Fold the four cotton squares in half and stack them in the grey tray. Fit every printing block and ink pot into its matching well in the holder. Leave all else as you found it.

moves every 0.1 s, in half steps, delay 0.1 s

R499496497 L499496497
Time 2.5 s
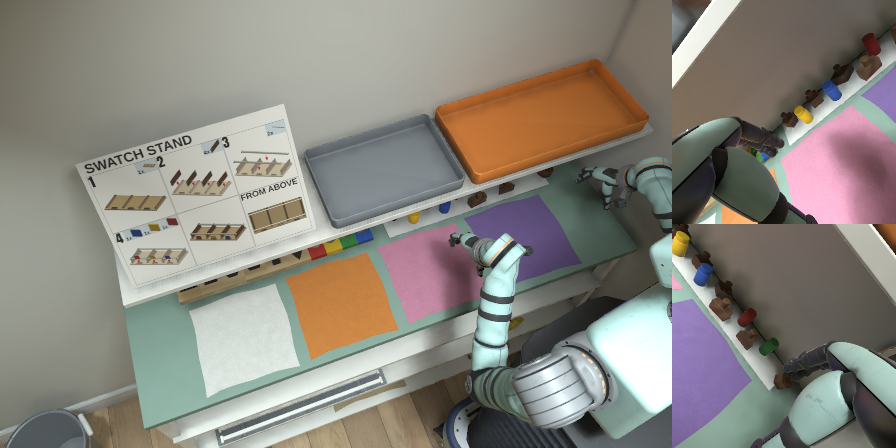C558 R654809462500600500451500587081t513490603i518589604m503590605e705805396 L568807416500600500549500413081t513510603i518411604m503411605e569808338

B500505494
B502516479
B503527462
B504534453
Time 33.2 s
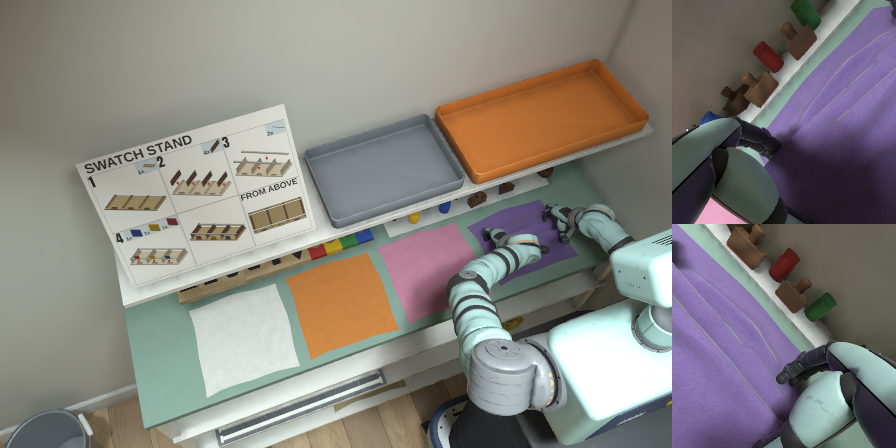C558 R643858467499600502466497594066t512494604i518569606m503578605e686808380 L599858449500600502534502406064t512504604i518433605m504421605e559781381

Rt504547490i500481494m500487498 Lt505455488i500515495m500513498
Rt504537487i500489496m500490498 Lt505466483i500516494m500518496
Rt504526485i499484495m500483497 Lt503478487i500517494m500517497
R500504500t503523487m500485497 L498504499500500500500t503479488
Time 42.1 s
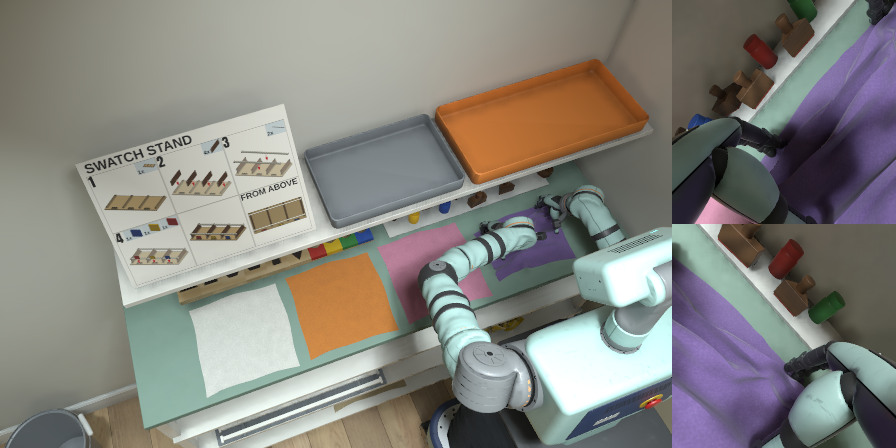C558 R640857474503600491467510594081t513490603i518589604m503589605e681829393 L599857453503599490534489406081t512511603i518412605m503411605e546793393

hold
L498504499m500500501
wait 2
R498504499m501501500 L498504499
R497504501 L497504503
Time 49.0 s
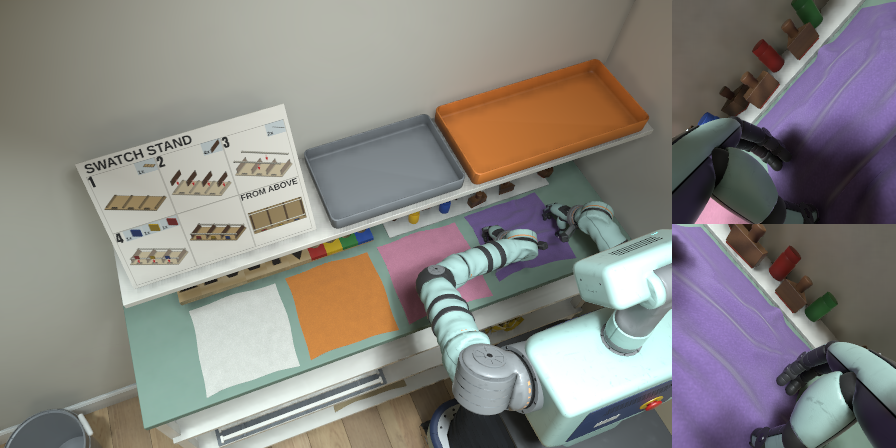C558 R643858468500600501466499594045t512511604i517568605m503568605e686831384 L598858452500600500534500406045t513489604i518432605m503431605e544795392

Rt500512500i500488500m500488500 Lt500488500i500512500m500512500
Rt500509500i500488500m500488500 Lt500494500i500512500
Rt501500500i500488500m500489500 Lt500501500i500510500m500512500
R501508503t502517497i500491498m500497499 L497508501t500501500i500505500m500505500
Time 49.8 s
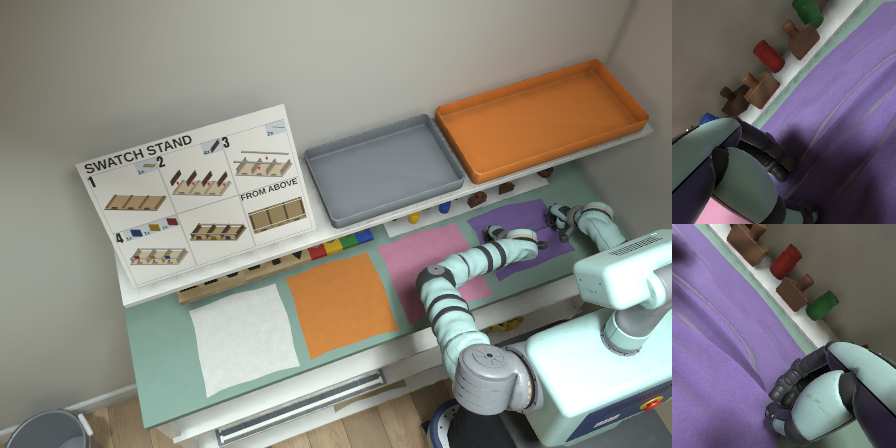C558 R643859468500600501466499594001t514534600i519545601m504549602e686831384 L599858452500600500534500406030t512489605i518446605m503446605e544795392

Rt503524488i497485494m500492498 Lt505457483i499522489m501512495
Rt504524487i496483492m500491497 Lt504469485i500515493m500511497
Rt505521489i500482492m501491497
Rt505517493i501485495m500493498 Lt503475487i500517492m500507498
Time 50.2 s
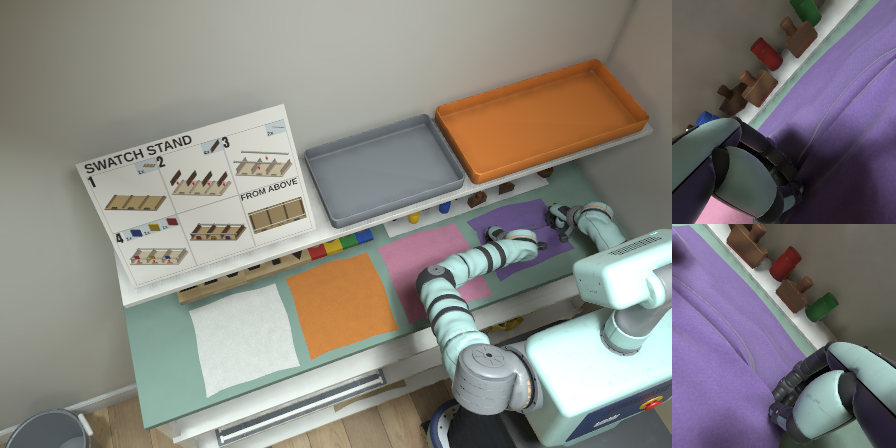C558 R643859468500600502466498594000t511535601i517546603m504547603e686831384 L598859452501600500534500406000t513468601i517458601m504457601e545795392

Rt503510497i500490497m500495499 Lt503478490i500516493m501506499
Rt502506499i498494499m500496500 Lt502482493i500514495m501504499
Rt501503500i496497500m500497500 Lt501488496i500510497m500503500
Rt502501500i498498499m500498500 Lt501492499i500507499m500502501
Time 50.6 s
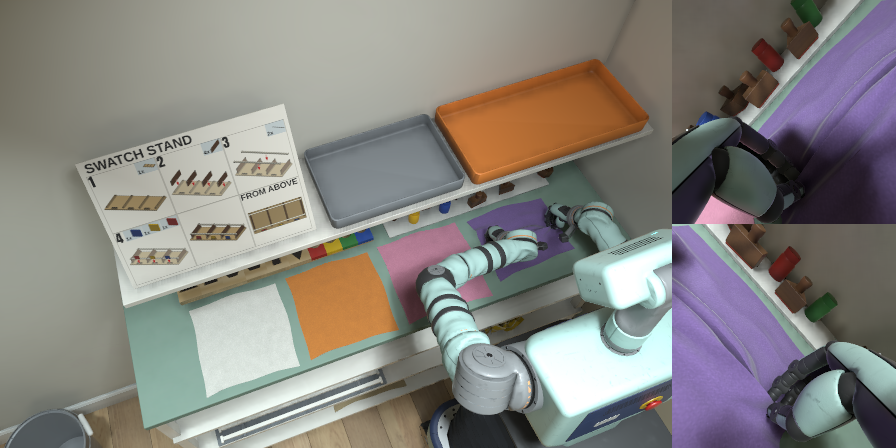C558 R643859468500600502466498594000t511534602i519544604m504546604e686831384 L598859452500600501534500406000t513470602i517459603m504459603e544795392

Rt502500501i499499500 Lt500494499i500505499m500501501
Rt502500500m500499500 Lt500496500i500503500
Rt502499501i500500501m500500501 Lt500497500m500501501
Rt502500500 Lt500496499
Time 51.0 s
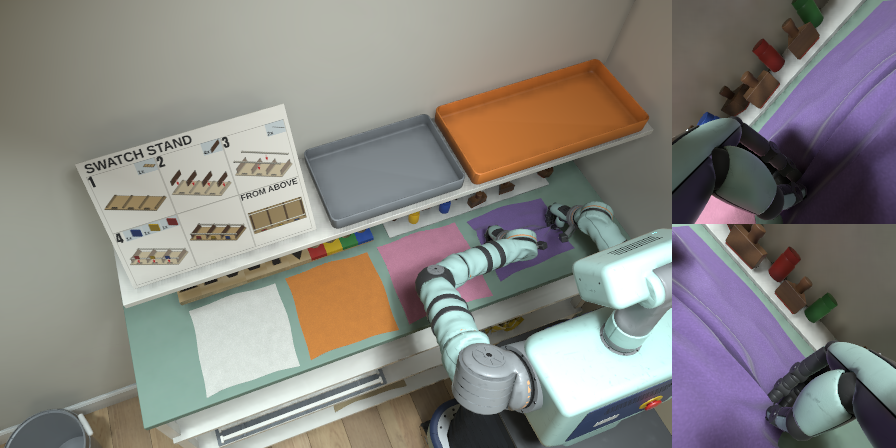C558 R643858469500600502466498594000t511533603i518544604m503546604e686831384 L598858452500600501534500406000t513471604i518460605m504459604e544795392

Rt502504499i500497499m500498500 Lt500492498i499506498m500502500
Rt502507498i499496498m500497499 Lt500491497i499507497m500503499
R503504499 L499504497
Ri499496498 Lt500490497
hold
R503502497 L499502497
hold
R503500499 L501500498
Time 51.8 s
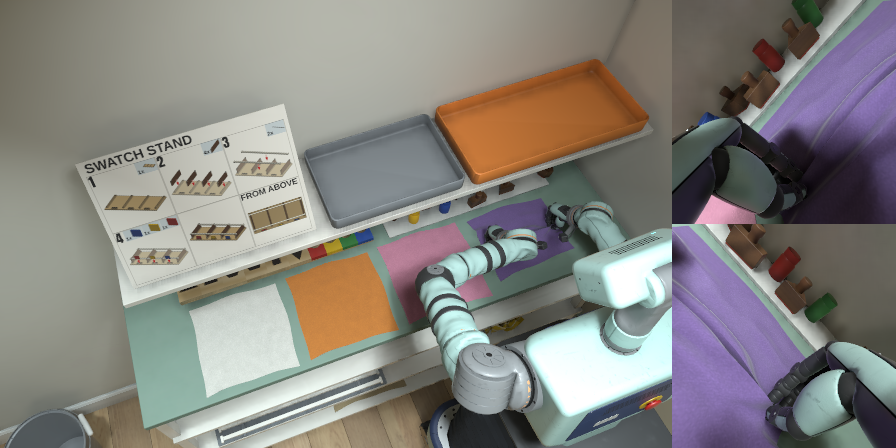C558 R643858469500600502466498594000t511533603i517544604m503545604e686831384 L598858452500600500534500406000t514471604i518460605m504460605e544795392

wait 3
R501498498 L499498497
R501494498 L499494497
R501490498 L499490497
R501484498 L499484497
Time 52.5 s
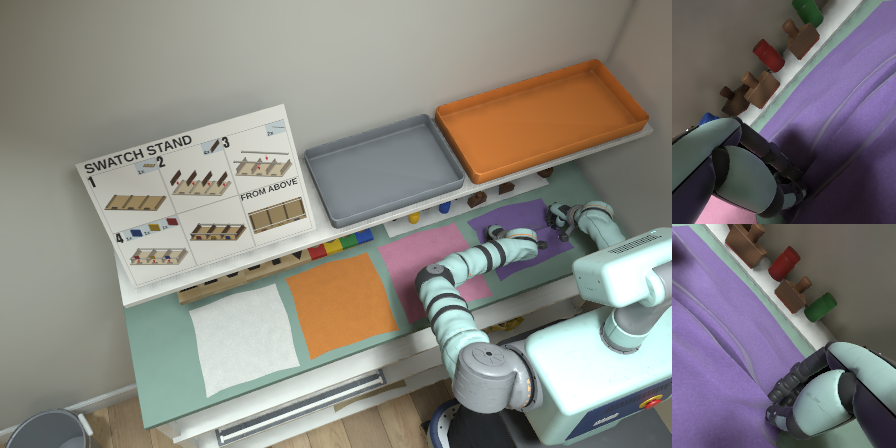C558 R643858469500600501466499594000t511533603i517544604m503545604e686831384 L598858452500600500534500406000t513471604i518460605m504459605e544795392

R501480498t503507498 L499482497
R499482497 L499482497
R499484497 L499484497
R499482497 L499484497
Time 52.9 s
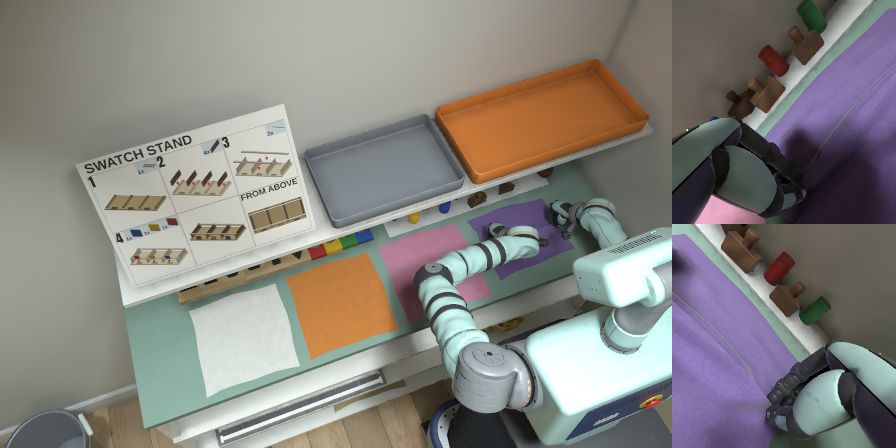C558 R643855469500600501466499594000t511533603i517544604m503545604e686831384 L598855452500600500534500406000t513471604i518460605m504459605e543794392

R499482497i500494498 L499482497
R499484497 L499484497
R499486497 L499488497
L499490497
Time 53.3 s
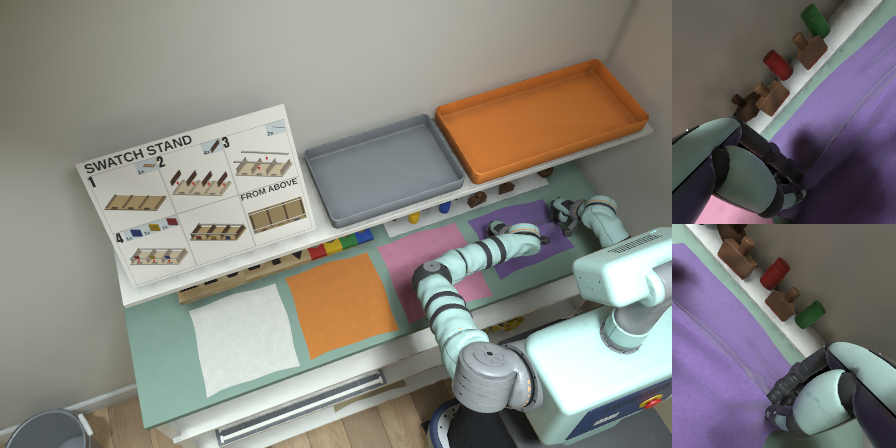C558 R643852469500600501466499594000t511533603i518544605m503544604e686831385 L598852452500600500534500406000t513471604i518460605m504459605e542793393

R499494497m500497499
hold
hold
Rt502508498
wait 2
Ri499493498m501497499
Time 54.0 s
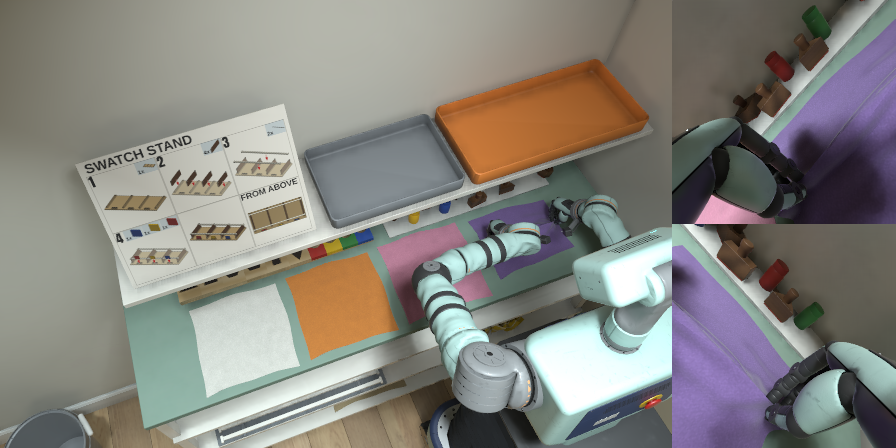C558 R643851468500600501466499594000t511533604i518544605m503544605e686831385 L598851452500600500534500406000t513471604i518460605m504459605e542793393

hold
Rt502508497
Rt502509497m500496498
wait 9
R501490498 L499492497502500501500
R499482497502500501500 L499484497
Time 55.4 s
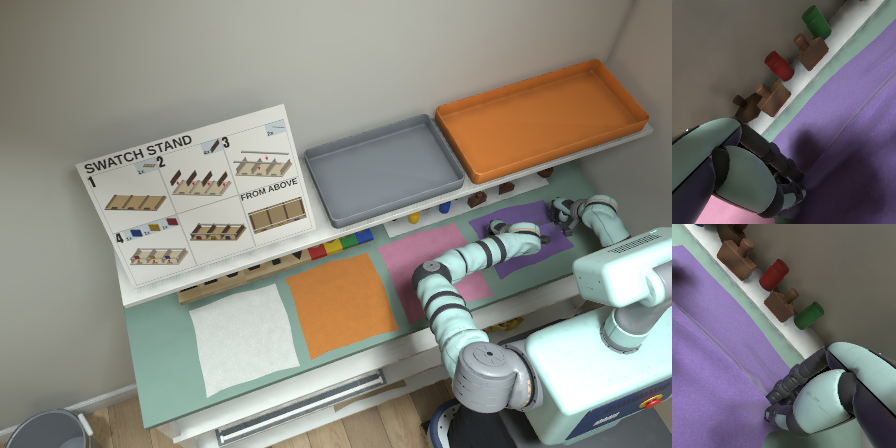C558 R643851468500600501466499594000t511533604i518544605m503543605e686831385 L598851452500600500534500406000t513471604i518460605m504459605e542793393

R500472496 L500470496502500501500
R500462496502500501500 L500460496504500501500e493480508
R500456496504500501500 L500458496
R500456494504500501500 L500458496504500501500
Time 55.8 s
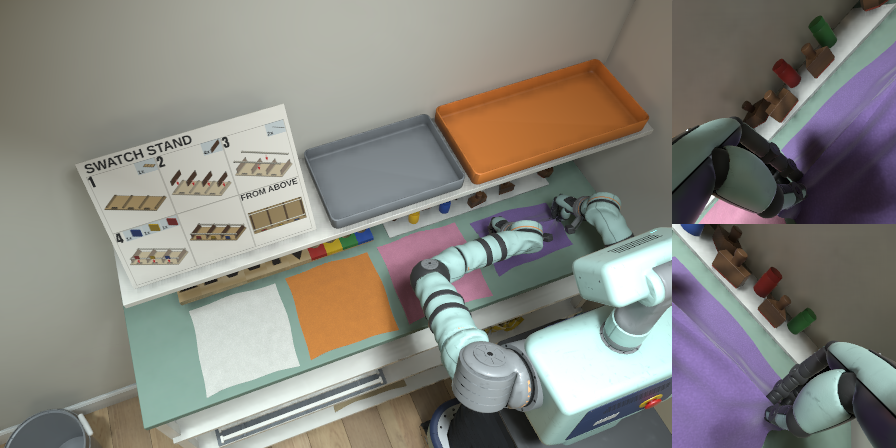C558 R643846468499600503466497594000t511533604i518544605m503543605e685830386 L598846452499600502534502406000t513471604i518460605m504459605e541790394

R502458490504500501500 L500456494504500501500
R501458487504500501500 L500458489504500501500
R499458485506500500500 L499460485507500503500
R500460483510500502500 L500460483509500504500
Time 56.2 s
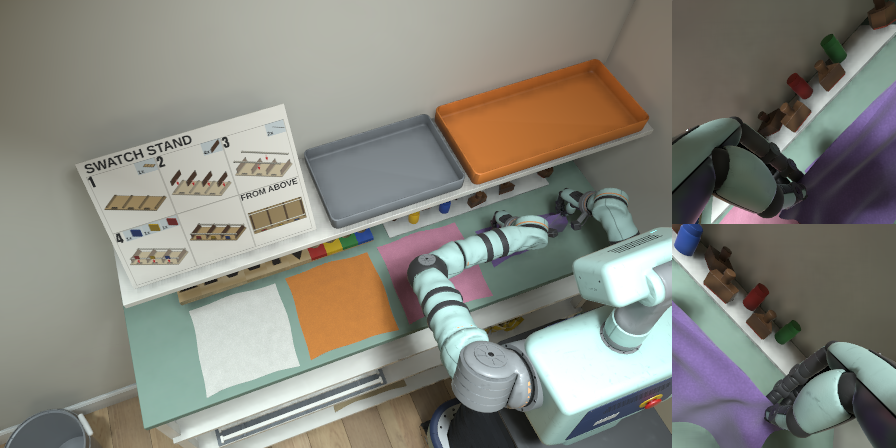C558 R644837467498600506466494594000t511533604i518544605m503543605e685830387 L598837451498600505534505406000t513471604i518460605m504459605e539787395

R502460479509500504500 L502460479509500504500
R500460477509500504500 L500462477509500504500
R496462477509500504500 L496464477509500504500e490488503
R492466476509500504500 L494464476509500504500
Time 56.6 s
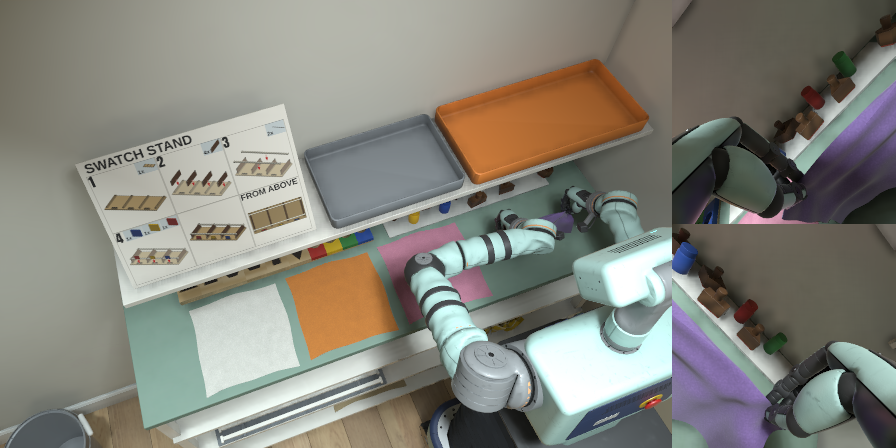C558 R644828463496599513466486593000t511533604i518544605m503543605e686831385 L599828447496599513534513407000t513471604i518460605m504459605e537786395

R490468475507500503500 L489468472509500504500
R487468473507500503500 L485470473509500504500
R483470472509500504500 L483470472507500503500
R481472471507500503500 L483472472507500505500
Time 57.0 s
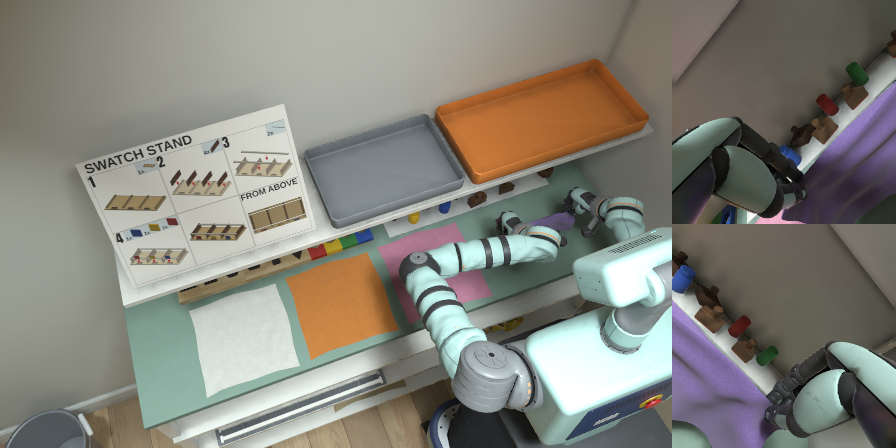C558 R642821458493598520467479592000t511533604i518544605m503543605e685832383 L596821442494598520533521408000t513471604i518460605m504459605e534784394

R484478479506500502500 L486480480
R492486488 L492488488504498501500
R496494494 L496492494
L500496496500500500500
